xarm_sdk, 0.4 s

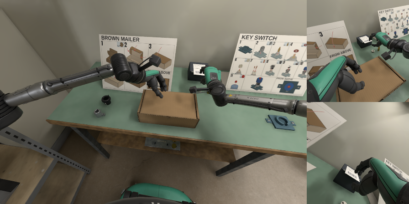R 695 -169 900, 71 6 -70, 70 -1 71, 29, tips 15 25 124, 23 68 125, 6 69 126, -10 40 66, -21 39 59. L 499 35 945, -9 -48 -87, -99 13 3, 28, tips 15 -22 125, 24 -63 126, 6 -67 125, -10 -40 66, -21 -39 60. Base. Head 9 43. Camera 127 12 1311, 64 11 -76, 15 -99 -2
right.set_servo_cartesian([694.6, -169.5, 899.8, 134.4, -2.6, 92.2])
right.set_gripper_position(258)
right.move_thumb(15.1, 24.5, 124.1)
right.move_index(23.4, 68.2, 125.1)
right.move_middle(6.1, 69.0, 125.7)
right.move_ring(-9.9, 40.1, 65.9)
right.move_little(-20.8, 39.2, 59.3)
left.set_servo_cartesian([499.2, 34.9, 945.3, 177.8, -29.2, -96.7])
left.set_gripper_position(244)
left.move_thumb(15.4, -22.2, 124.7)
left.move_index(23.9, -62.8, 125.6)
left.move_middle(6.4, -66.7, 125.2)
left.move_ring(-9.9, -39.9, 66.2)
left.move_little(-21.4, -39.3, 59.5)
base.move(0.0, 0.0, 0.0)
head.move(8.5, 43.5)

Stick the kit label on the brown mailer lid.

right.set_servo_cartesian([715.8, -170.6, 895.9, 129.9, 0.1, 87.5])
right.set_gripper_position(272)
right.move_thumb(15.2, 23.8, 124.2)
right.move_index(23.6, 68.8, 125.2)
right.move_middle(6.0, 69.7, 125.9)
right.move_ring(-10.0, 40.6, 65.7)
right.move_little(-20.7, 39.1, 59.8)
left.set_servo_cartesian([516.9, 54.8, 957.2, 179.2, -37.7, -99.3])
left.set_gripper_position(96)
left.move_thumb(15.4, -31.5, 124.7)
left.move_index(23.9, -53.2, 125.7)
left.move_middle(6.3, -58.6, 125.2)
left.move_ring(-9.9, -40.0, 65.7)
left.move_little(-21.5, -39.3, 59.8)
base.move(0.0, 0.2, 0.0)
head.move(8.4, 43.5)
